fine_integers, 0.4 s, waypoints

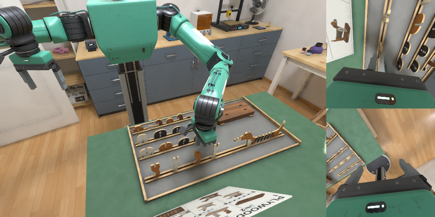R 427 -349 390, -1 0 -100, -39 -92 0, 110. L 694 151 142, 0 0 -100, -100 -1 0, 22. Base. Camera 1040 -106 687, -74 23 -64, 32 95 -3
42678,-34933,39032,30789,-6223,-94,11000,69443,15080,14153,22232,-22114,-18,2181,0,0,0

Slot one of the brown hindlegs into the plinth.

42680,-34921,39032,30787,-6225,-95,11000,69413,15001,6122,22285,-22171,12,2181,1,0,-3
